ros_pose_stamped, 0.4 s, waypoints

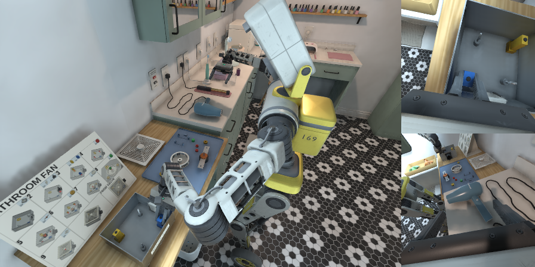R 442 -464 241, 14 81 -57, 98 -17 0, 110. L 375 428 48, 4 50 -87, 100 -7 0, 21. Base. Camera 101 685 773, 29 -71 -64, -93 -38 0
right_pose: {position: {x: 0.4420, y: -0.4638, z: 0.2405}, orientation: {x: -0.680, y: -0.570, z: -0.353, w: 0.297}}
right_gripper: {position: 0.1100}
left_pose: {position: {x: 0.3749, y: 0.4278, z: 0.0478}, orientation: {x: -0.708, y: -0.657, z: -0.190, w: 0.176}}
left_gripper: {position: 0.0211}
base: {forward: 0.0000, left: 0.0000, turn_left: 0.000}

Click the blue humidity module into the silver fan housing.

right_pose: {position: {x: 0.4418, y: -0.4642, z: 0.2405}, orientation: {x: -0.680, y: -0.570, z: -0.354, w: 0.297}}
left_pose: {position: {x: 0.3755, y: 0.4274, z: 0.0499}, orientation: {x: -0.708, y: -0.657, z: -0.190, w: 0.176}}
left_gripper: {position: 0.0361}
base: {forward: -0.0001, left: 0.0000, turn_left: 0.000}
